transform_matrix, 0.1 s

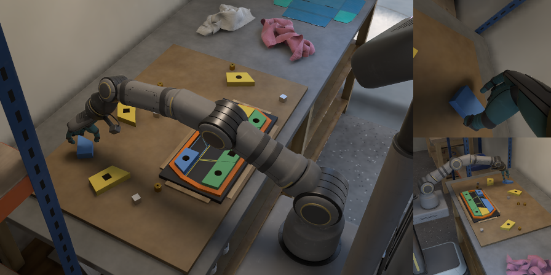R 705 40 897, 13 -17 -98, 79 61 0, 33, tips 13 8 104, 13 71 105, 5 36 62. Base. Camera -35 696 1798, 35 -64 -69, -87 -49 1
matrix: -0.594 0.795 0.126 0.705 0.777 0.607 -0.167 0.040 -0.210 -0.001 -0.978 0.897; gripper: 0.033; thumb: 0.013 0.008 0.104; index: 0.013 0.071 0.105; middle: 0.005 0.036 0.062
base: 0.000 0.000 0.000

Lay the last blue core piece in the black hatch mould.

matrix: -0.594 0.795 0.127 0.708 0.777 0.607 -0.167 0.038 -0.209 -0.001 -0.978 0.882; gripper: 0.034; thumb: 0.013 0.007 0.104; index: 0.012 0.071 0.105
